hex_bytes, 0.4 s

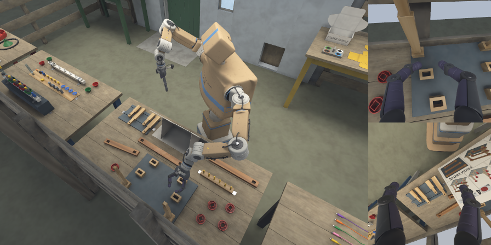R -186 1009 1153, 0 100 0, 32 0 -95, 126, tips 0 -74 146, 0 74 147. L -107 1169 435, -49 70 -52, -77 -6 64, 34, tips 0 27 145, 0 -24 145. Base. Camera 2200, -3 79 61, 100 4 0

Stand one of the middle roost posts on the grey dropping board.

800800800800800800000800800800800800800506A5C6086A75007FEB2D8008007FF800803809800800800
